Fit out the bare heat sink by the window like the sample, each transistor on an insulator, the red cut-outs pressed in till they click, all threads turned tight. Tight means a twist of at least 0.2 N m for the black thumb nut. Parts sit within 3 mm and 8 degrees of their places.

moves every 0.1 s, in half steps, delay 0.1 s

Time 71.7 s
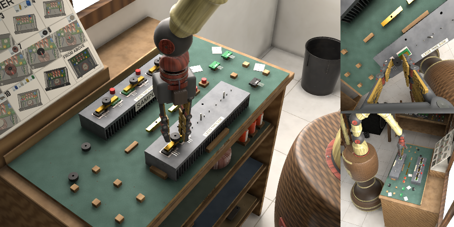C542 R496700451500600499587500549031e556548429

R503496497500432500500
R504496499500486500500
R504496499500546500500
R502498499500590500500
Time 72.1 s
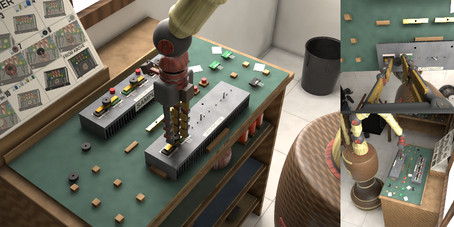C542 R496700451501600500565500576024e556548429

R502498499502612499500
R502498499502618499500
R502498499502618499500
R502498499500618500500
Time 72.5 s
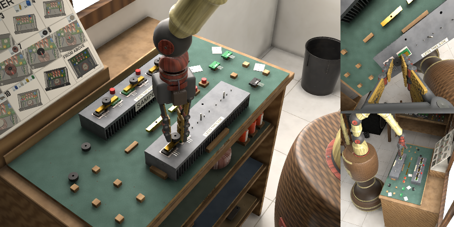C542 R496700451501600500600499509023e556548428

R502498499500616500500
R502498499500616500500
R502498499500618500500
R502498499501618497500
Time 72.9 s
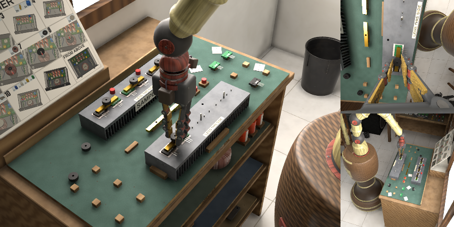C542 R496700451500600499575499434023e556548429

R502498499501618497500
R502496499500616500500
R502496499500618500500
R502498499500618500500
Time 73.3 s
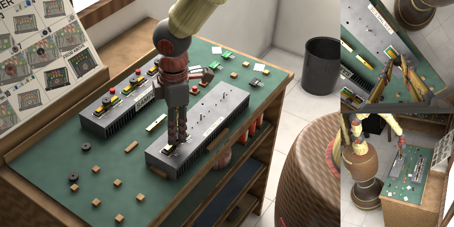C542 R496700451501600499492499400023e556548429

R502496499500618500500
R502496499502616499500
R502496499502616499500
R502498499502618499500
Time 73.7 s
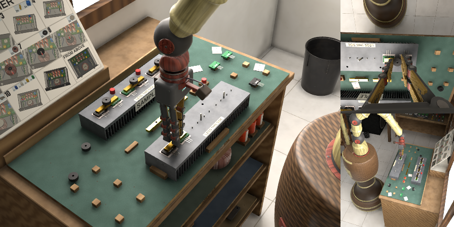C542 R496700451500600499429500430023e556548429

R502498499502618499500
R502496499502618499500
R502498499502616499500
R502498499501616497500
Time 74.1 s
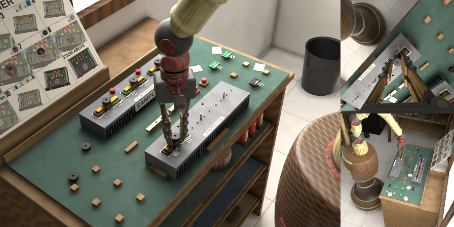C542 R496700451500600499401500515023e557548429

R502498499499618498500
R502496499500618500500
R502498499500618500500
R502498499499616498510
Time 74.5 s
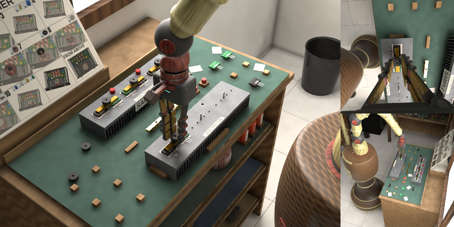C542 R496700451500600499435500576023e557548429

R502498499501616497508
R502496499501610497500
R502496499500572500500
R502496499500530500500
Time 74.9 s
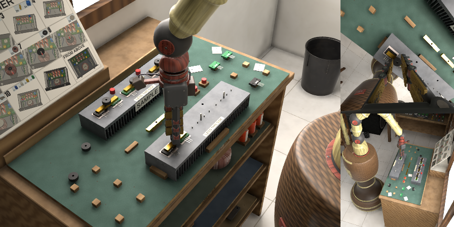C542 R496700451501600499507501600024e556548429

hold
hold
hold
hold
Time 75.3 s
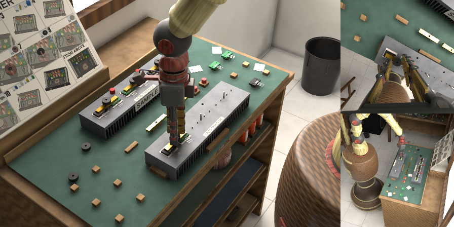C542 R496700451501600499512501599031e556548429

R504498499501454502500
R504498499501408502500
R504496499500384500500
R502496499498384501500
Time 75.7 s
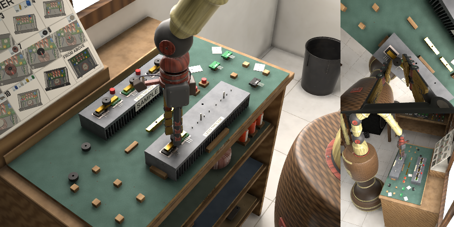C542 R496700451500600500463500593031e556548428

R502496499498382501500
R502498499498382501500
R502496499501382502500
R502498499501382502500
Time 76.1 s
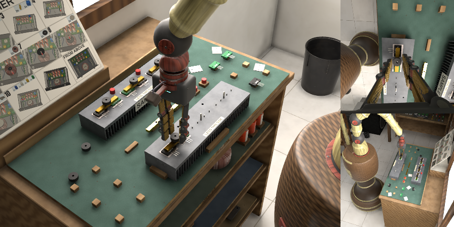C542 R496700451500600499407501536031e556548429

R504496499500382500500
R502496499498382501500
R502496499498382501500
R502498499498382501500
